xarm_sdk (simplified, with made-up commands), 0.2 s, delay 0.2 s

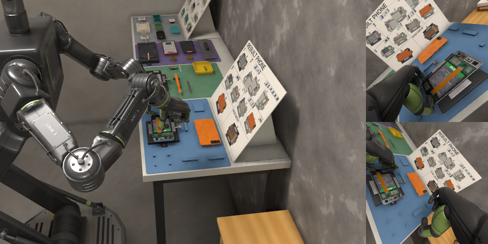R 474 -171 143, 0 0 -100, 86 51 0, 25, tips 17 19 107, 17 74 108, 6 43 74, -10 41 66, -22 40 59. L 446 66 33, 0 -1 -100, -99 14 0, 24, tips 16 -20 107, 17 -74 107, 6 -44 74, -10 -40 66, -21 -39 60. Base. Camera 372 -1207 868, 10 82 -56, 99 -13 -1
right.set_servo_cartesian([473.8, -171.2, 143.3, 179.8, 0.0, 120.7])
right.set_gripper_position(218)
right.move_thumb(16.6, 19.1, 106.7)
right.move_index(16.6, 74.0, 107.6)
right.move_middle(6.0, 43.4, 74.3)
right.move_ring(-9.7, 40.6, 66.0)
right.move_little(-21.7, 39.6, 59.1)
left.set_servo_cartesian([446.2, 66.1, 33.1, -179.8, -0.7, -98.2])
left.set_gripper_position(215)
left.move_thumb(16.3, -19.7, 106.8)
left.move_index(16.6, -74.2, 107.3)
left.move_middle(6.4, -43.7, 74.0)
left.move_ring(-9.8, -40.4, 66.1)
left.move_little(-20.9, -39.1, 59.8)
base.move(0.0, 0.0, 0.0)

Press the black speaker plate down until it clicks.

right.set_servo_cartesian([473.8, -171.1, 143.3, 179.8, 0.0, 120.7])
right.set_gripper_position(221)
right.move_thumb(16.4, 19.2, 107.1)
right.move_index(16.6, 74.1, 107.6)
right.move_middle(6.2, 43.5, 73.8)
right.move_ring(-9.7, 40.6, 65.7)
right.move_little(-21.4, 39.7, 58.4)
left.set_servo_cartesian([444.2, 68.6, 27.2, -179.5, -0.3, -97.9])
left.set_gripper_position(210)
left.move_thumb(16.2, -20.2, 106.8)
left.move_index(16.5, -73.6, 107.5)
left.move_middle(6.5, -43.7, 74.1)
left.move_ring(-10.0, -40.2, 65.1)
left.move_little(-20.6, -39.1, 60.0)
